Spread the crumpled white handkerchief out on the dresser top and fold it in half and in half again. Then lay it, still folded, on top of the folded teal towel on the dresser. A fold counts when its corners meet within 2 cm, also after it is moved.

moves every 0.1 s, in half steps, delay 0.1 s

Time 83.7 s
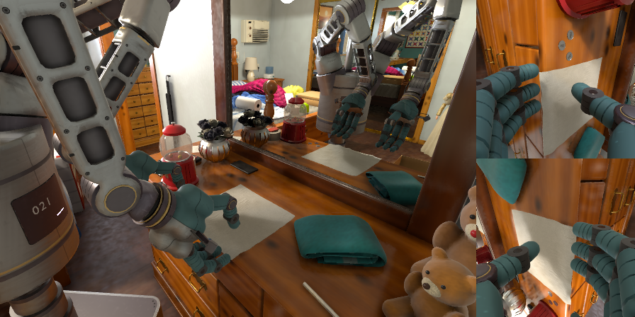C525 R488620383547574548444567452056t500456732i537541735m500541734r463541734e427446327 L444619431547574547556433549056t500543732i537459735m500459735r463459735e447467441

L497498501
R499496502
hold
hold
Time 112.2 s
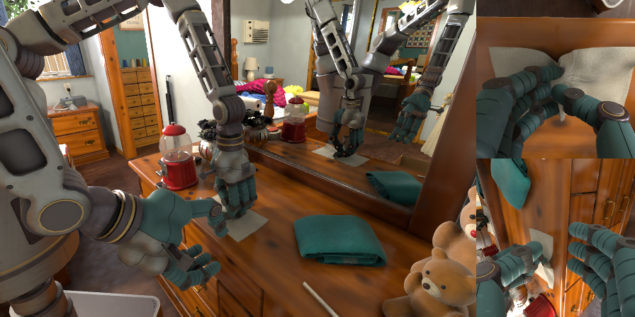C525 R482611367551570549447571454045t500462732i537535735m500535735r463535735e417441308 L494633432501600499434501575000t500507726i537497729m500481734r463498729e439459478

hold
L496504500r500502500
L496502500
L497500501m500519494
Lt500485493
L496498500i500502500
L496500500t500484492m500520493r500502499
Li500503499
Lr500502499
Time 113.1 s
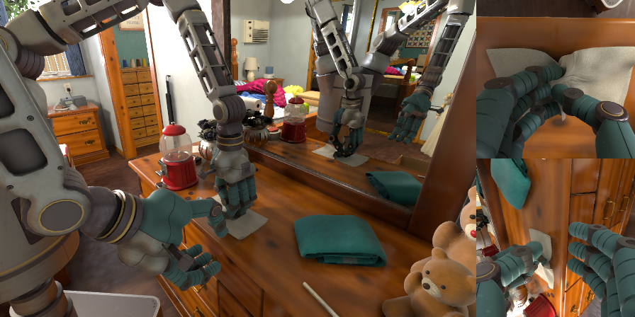C525 R482611367551570549447571454045t500462732i537535735m500535735r463535735e417441308 L494632432501600499434501575000t500507727i537499729m500481735r463499729e439458478

Lm500521493
hold
Lt500485492m500520493
L496502498t500497497i500491502m500509496r500490502
L498504499t500522503i500471505m500489499r500470505
Lt500537505i500462505m500475499r500462505
Lt500541505i500472503m500471500r500472503
L496502498t500531503i500475502m500471502r500477502
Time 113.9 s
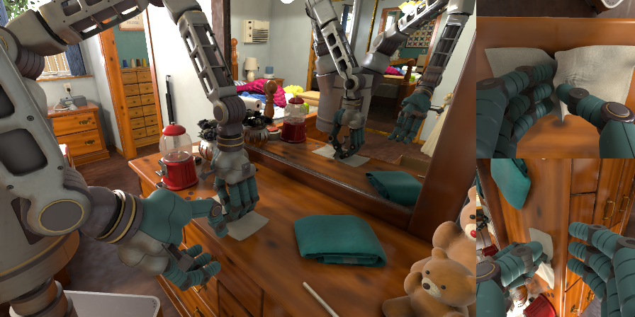C525 R482611367551570549447571454045t500462732i537535735m500535735r463535735e417441308 L494633432501600499434501575018t500522729i537477733m500476733r463476733e439459477

Lt500522501i500482500m500482500
Lt500517501i500484500m500488500r500492500
L497506501498498499500t500512501i500488500r500494500
Lt500506501i500495500m500494500r500498500
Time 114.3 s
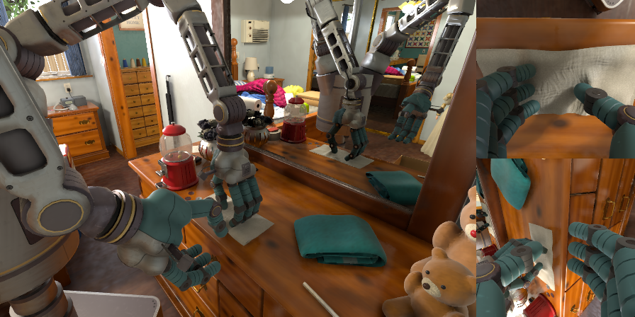C525 R482611367551570549447571454045t500462732i537535735m500535735r463535735e417441308 L494633432501600499434501575072t500548731i537453734m500448734r463457734e439459477

Lt500494500i500505500m500504500r500504500
Lt500483497i500513499m500511499r500509499
Lt500473494i500518498m500517499r500514498
L497504501i500515498
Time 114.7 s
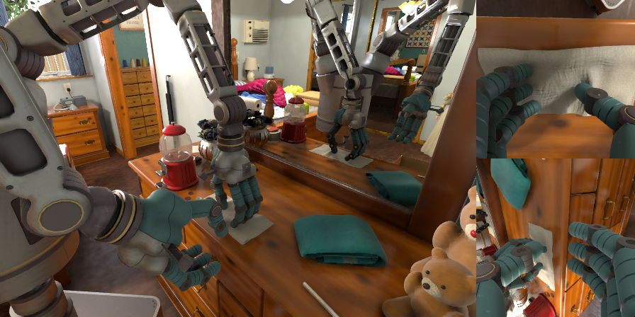C525 R482611367551570549447571454045t500462732i537535735m500535735r463535735e417441308 L494633432501600499434501575069t500546730i537453734m500449733r463459734e440459477

Lt500486497i500510499m500511499r500509499
Lt500497501i500506500m500507500r500506500
Lt500504503i500502501m500504501r500502501
Lt500507504m500501501
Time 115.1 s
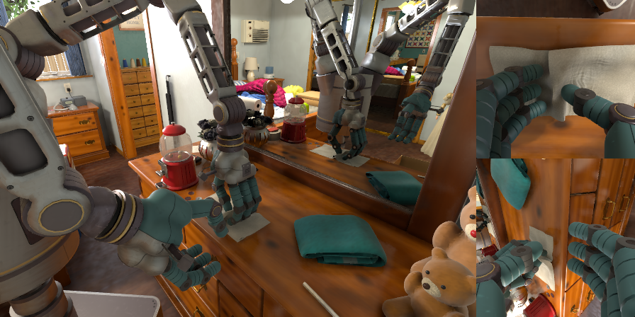C525 R482611367551570549447571454045t500462732i537535735m500535735r463535735e417441308 L494633431501600498434502575033t500525726i537468732m500464732r463472732e439459478

Lt500506504i500500502m500500502r500499502
Lt500505503i500499501
Lt500505503
L497504501500502500500i500500501
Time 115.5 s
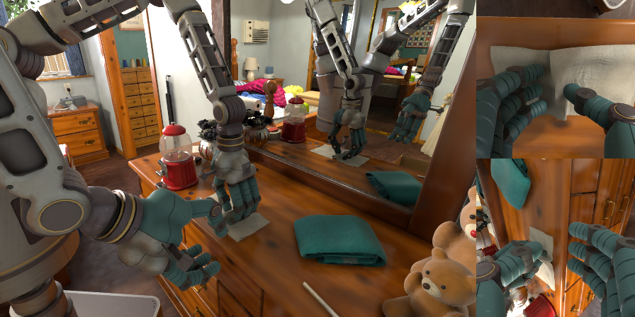C525 R482611367551570549447571454045t500462732i537535735m500535735r463535735e417441308 L494633431501600498434502575036t500528729i537468734m500464734r463472734e439459478

hold
L496504503500500500500
Lt500504502
hold
hold
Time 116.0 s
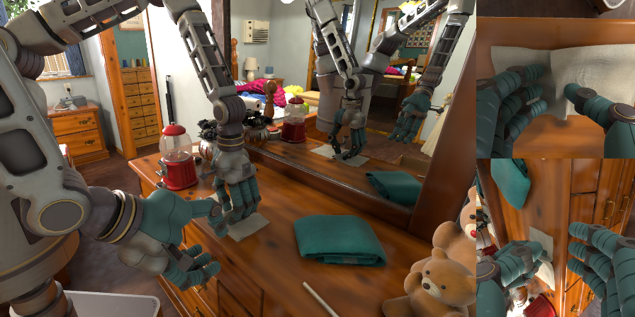C525 R482611367551570549447571454045t500462732i537535735m500535735r463535735e417441308 L494633431501600499434502575037t500529730i537469734m500464734r463472734e439459477

hold
L496488503504500502500
L498472499508500506500
L508458488515500511500t500506501i500497500m500502500r500494500
L516454479518500517500t500510500i500492500m500496500r500489500
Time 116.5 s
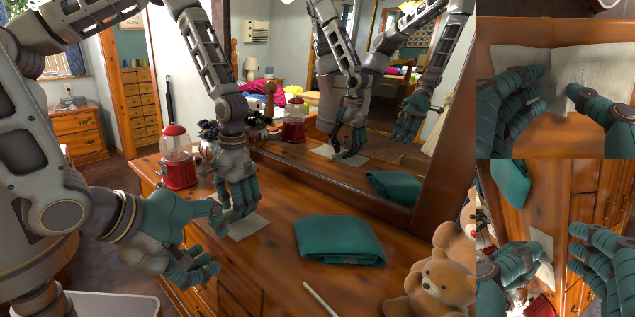C525 R482611367551570549447571454045t500462732i537535735m500535735r463535735e417441308 L495628431497600504434495575041t500533731i537468735m500464734r463471734e440458474

L525462465524500520500t500515500i500487500m500490500r500484500
R498498499 L530478463526500521500i500489500
L526500464521500516500
L518518475515502511500i500497500r500497500
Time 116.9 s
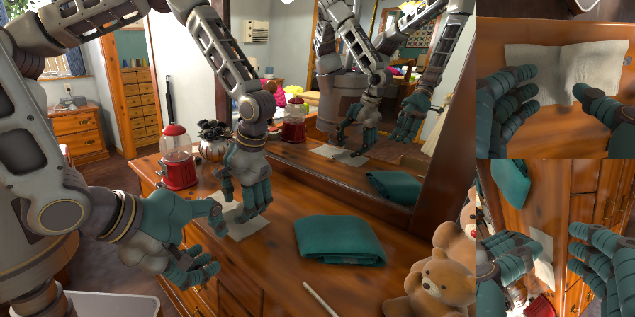C525 R482611367551570549447571454045t500462732i537535735m500535735r463535735e417441308 L500623425484597518436476573062t500546732i537456735m500456734r463456734e445464462

L508528488509502504500
R496496503 L503526495
L505514494
L511502485499500497500e506522492
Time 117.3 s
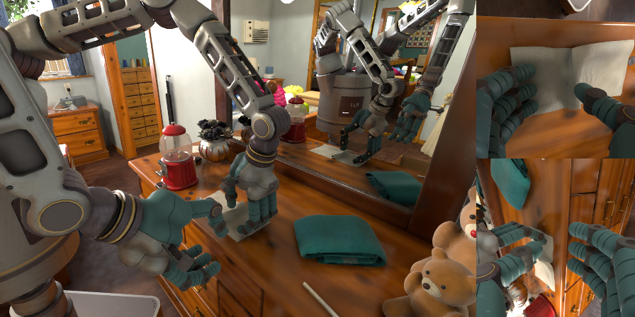C525 R482611367552570549447571454045t500462732i537535735m500535735r463535735e417441308 L502629422480595524437469571065t500548732i537455734m500455734r463455734e449475452

L513498482e507524490
R500498500 L513498482e507524486
L515496483
L513498482
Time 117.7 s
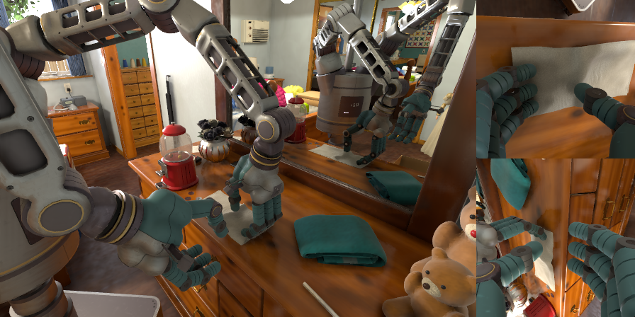C525 R482611366551570549447571454045t500462732i537535735m500535735r463535735e417441308 L505629419480595523437469571065t500548732i537455734m500455734r463455734e450478450

L512498484
L511498485
L508498493m500499501r500499501
L501494498i500498500
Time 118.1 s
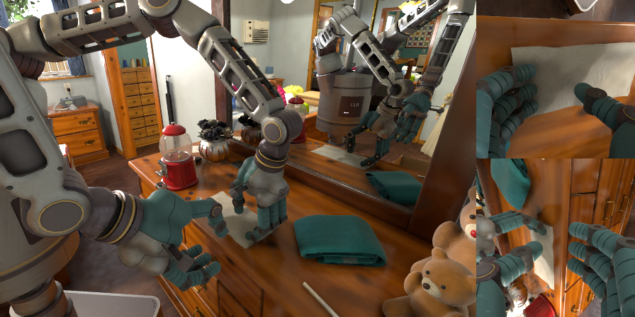C525 R482611366551570549447571454045t500462732i537535735m500535735r463535735e417441308 L508629415480595523437469571065t500548732i537455734m500455734r463455734e451481447

L496476505
L490458511497500496500
R496496503 L477446527491500491500i500500501e482442567
L462444544484500486500i500501500
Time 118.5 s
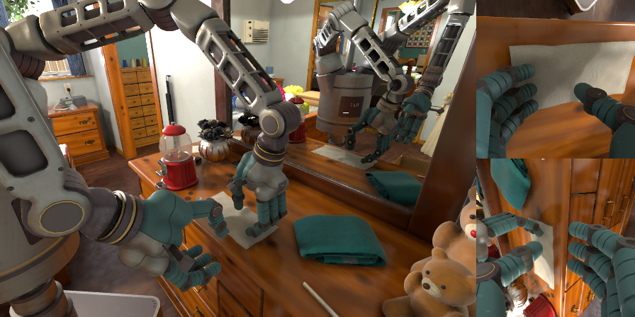C525 R482611366551570549447571454045t500462732i537535735m500535735r463535735e417441308 L506622417483596521436473572066t500548732i537453735m500454735r463454735e448472453

R496496503500500500500 L450452558477500483500i500501500
L444460562473500483500
L447468557476498484500
L459476545483498490500
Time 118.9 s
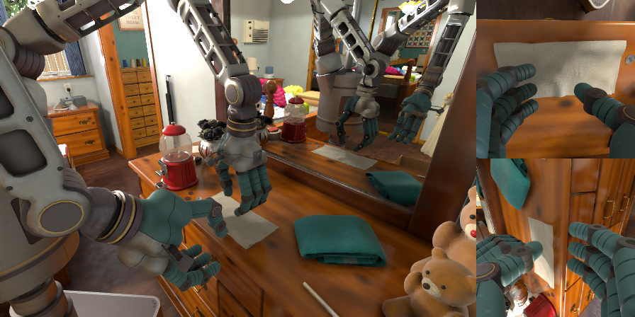C525 R482611367551570549447571454045t500462732i537535735m500535735r463535735e417441308 L497615427497600507435493575066t500548732i537454735m500454735r463454735e439455471

L475484526488498497500
R498498499 L490494511
L499498502501500503500
hold
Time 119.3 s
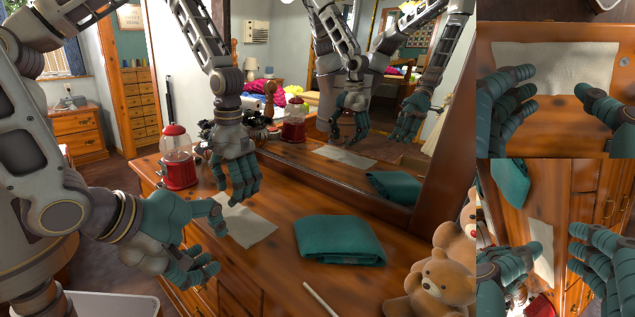C525 R482611367551570549447571454045t500462732i537535735m500535735r463535735e417441308 L493613432502600499434502575066t500548732i537454735m500454735r463454735e431446483

R498496499
L497506501
R497496501 L497522501498498499500
L498544499
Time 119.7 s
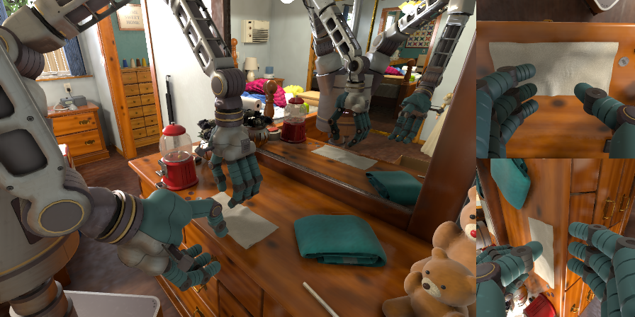C525 R482611367551570549447571454045t500462732i537535735m500535735r463535735e417441308 L493614432501600500434501575066t500548732i537454735m500454735r463454735e432447482

L501560498498498499500
L499562497
L498552499e521542497
L497538501499500497500
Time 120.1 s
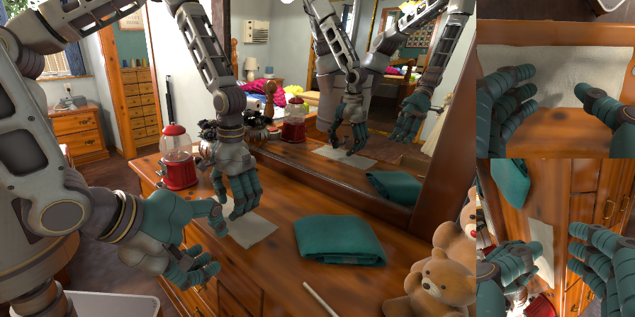C525 R482611367551570549447571454045t500462732i537535735m500535735r463535735e417441308 L494629431500600499433501574066t500548732i537454735m500454735r463454735e438457480

L496530500
L497516501
R498498499 L498506499
hold
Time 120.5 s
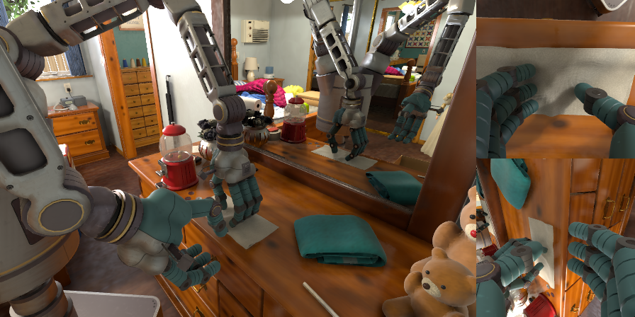C525 R482611367551570549447571454045t500462732i537535735m500535735r463535735e417441308 L494632431501600499433502574066t500548731i537454735m500454735r463454735e439460480

Lt500500501
Lt500501501m500501500r500501500
L496504500t500495501i500506500m500507500r500507500
L494504504t500489501i500512500m500512500r500512500
L493506506t500488500i500512500m500513500r500512500
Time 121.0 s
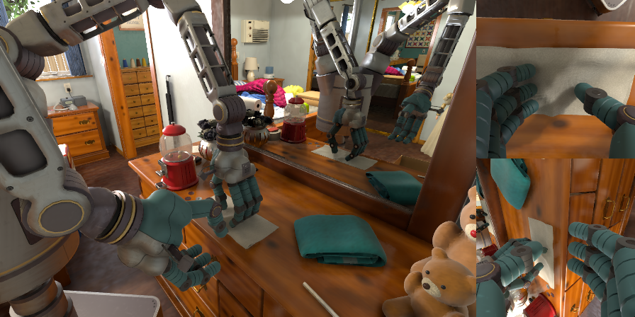C525 R482611367551570549447571454045t500462732i537535735m500535735r463535735e417441308 L494632431501600499433501574064t500548732i537455735m500455735r463456735e439460479

L494506504497500496500t500501500i500512500m500513500r500512500
L494506504t500504500i500512500m500513500r500513500
L494506504i500512500m500513500r500513500
L490506507496500498500t500500501i500501500m500501500r500501500
